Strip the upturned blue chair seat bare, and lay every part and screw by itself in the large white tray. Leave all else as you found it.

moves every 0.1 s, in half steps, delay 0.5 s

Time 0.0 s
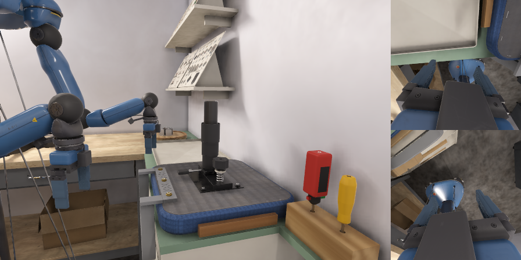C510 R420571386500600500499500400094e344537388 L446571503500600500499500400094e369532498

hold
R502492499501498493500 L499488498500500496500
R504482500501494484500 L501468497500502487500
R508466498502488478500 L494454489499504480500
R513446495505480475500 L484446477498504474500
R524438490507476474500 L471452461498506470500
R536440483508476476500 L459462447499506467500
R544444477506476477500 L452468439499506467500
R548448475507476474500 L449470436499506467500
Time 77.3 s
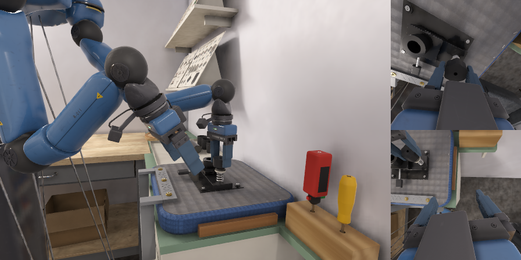C510 R495541369547585525547500412094e405536374 L520559423500600500561500421051e448510457

L498500501500396500500
L498500501500396500500
L498500501500402500500
L498500501500440500500
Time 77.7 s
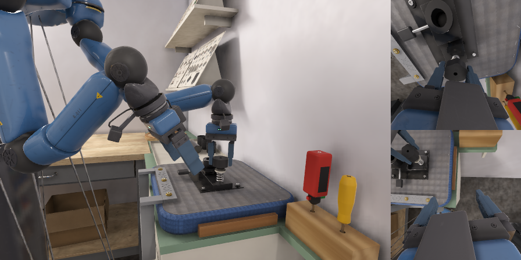C510 R495541369547585525547500412094e405536374 L520559423500600500599500490051e448510457

L498500501500480500500
hold
hold
L498500501500500500513
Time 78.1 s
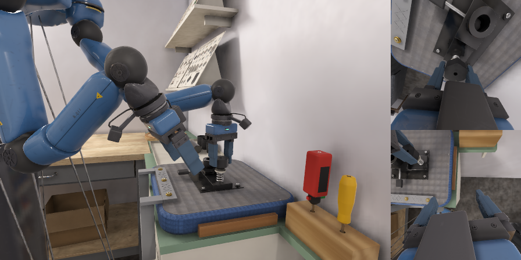C510 R495541369547585525547500412094e405536374 L520559423500600500577500564051e448510457

hold
hold
hold
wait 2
L500498500500508500500
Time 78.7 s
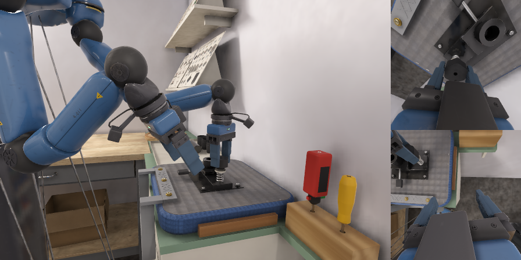C510 R495541369547585525547500412094e405536374 L520559423500600500564500576051e448510457

L500498500500546500500
L500498500500584500500
L500500500500600500500
L500500500500604500500
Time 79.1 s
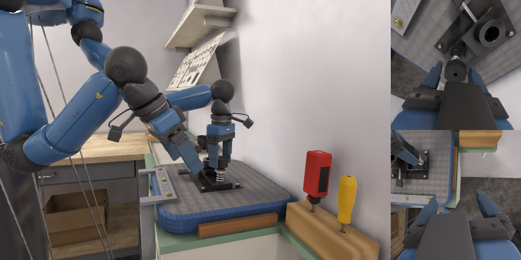C510 R495541369547585525547500412094e405536374 L519559424500600500564500576064e448510457

L500500500500606500500
L500498500500606500500
L500498500500604500500
L500500500500604500500
